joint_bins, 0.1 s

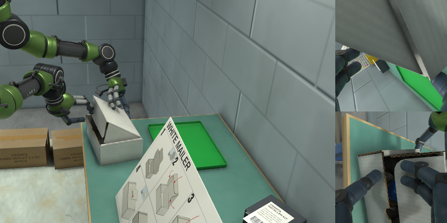R joints -52 -4 89 1 -68 42, 417 121 923, 75 28 -60, 64 -5 77, 26, tips 0 -22 146, 12 21 147, -12 20 145. L joints 8 15 60 33 -64 -136, 552 111 919, -9 -88 -47, 56 35 -75, 85, tips 0 51 146, 12 -52 146, -12 -51 146. Torso joints 814. Base. Camera 155 -1060 1585, 39 79 -47, 91 -42 6

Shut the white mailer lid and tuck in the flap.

127 128 126 128 130 129 56 128 128 128 128 128 128 128 129 128 129 128 126 133 130 122 170 128 128 128 128 129 128 128 128 128 128 128 128 128
